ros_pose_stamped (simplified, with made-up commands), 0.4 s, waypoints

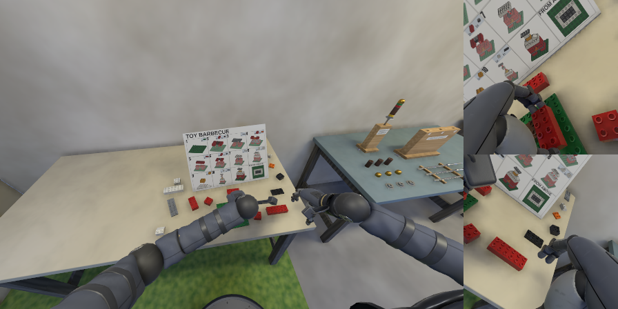R 401 -320 123, 0 1 -100, 100 6 0, 82, tips 15 -2 124, 24 95 125, 6 95 125, -10 40 66, -22 39 59. L 483 -93 43, 0 3 -100, -100 -7 0, 58, tips 16 -11 124, 24 -83 125, 7 -83 125, -10 -43 56, -22 -42 50. Base. Head -8 41. Camera 134 -12 679, 74 -10 -66, -13 -99 0
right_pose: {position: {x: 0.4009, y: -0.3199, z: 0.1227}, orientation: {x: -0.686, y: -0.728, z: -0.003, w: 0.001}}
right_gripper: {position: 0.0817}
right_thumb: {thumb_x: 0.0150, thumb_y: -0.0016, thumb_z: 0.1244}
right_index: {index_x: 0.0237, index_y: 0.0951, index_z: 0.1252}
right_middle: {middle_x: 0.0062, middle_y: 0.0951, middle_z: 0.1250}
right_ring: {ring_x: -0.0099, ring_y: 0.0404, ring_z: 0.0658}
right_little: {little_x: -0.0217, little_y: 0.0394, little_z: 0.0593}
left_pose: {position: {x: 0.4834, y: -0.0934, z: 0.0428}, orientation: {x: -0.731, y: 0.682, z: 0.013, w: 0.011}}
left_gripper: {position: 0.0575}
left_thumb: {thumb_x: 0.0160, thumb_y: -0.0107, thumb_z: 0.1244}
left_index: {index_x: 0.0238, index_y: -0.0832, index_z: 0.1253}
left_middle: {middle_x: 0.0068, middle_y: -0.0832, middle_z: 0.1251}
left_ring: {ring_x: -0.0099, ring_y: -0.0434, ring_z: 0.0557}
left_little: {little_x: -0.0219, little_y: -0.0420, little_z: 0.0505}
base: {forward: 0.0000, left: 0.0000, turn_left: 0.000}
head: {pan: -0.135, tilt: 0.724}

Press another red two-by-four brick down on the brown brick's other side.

right_pose: {position: {x: 0.4007, y: -0.3197, z: 0.1226}, orientation: {x: -0.686, y: -0.728, z: -0.003, w: 0.001}}
right_gripper: {position: 0.0822}
right_index: {index_x: 0.0237, index_y: 0.0953, index_z: 0.1252}
right_middle: {middle_x: 0.0062, middle_y: 0.0953, middle_z: 0.1250}
right_ring: {ring_x: -0.0099, ring_y: 0.0404, ring_z: 0.0656}
right_little: {little_x: -0.0215, little_y: 0.0393, little_z: 0.0594}
left_pose: {position: {x: 0.4833, y: -0.0916, z: 0.0297}, orientation: {x: -0.731, y: 0.682, z: 0.013, w: 0.011}}
left_gripper: {position: 0.0426}
left_thumb: {thumb_x: 0.0184, thumb_y: -0.0437, thumb_z: 0.1173}
left_index: {index_x: 0.0227, index_y: -0.0656, index_z: 0.1234}
left_middle: {middle_x: 0.0063, middle_y: -0.0656, middle_z: 0.1211}
left_ring: {ring_x: -0.0100, ring_y: -0.0437, ring_z: 0.0555}
left_little: {little_x: -0.0215, little_y: -0.0420, little_z: 0.0505}
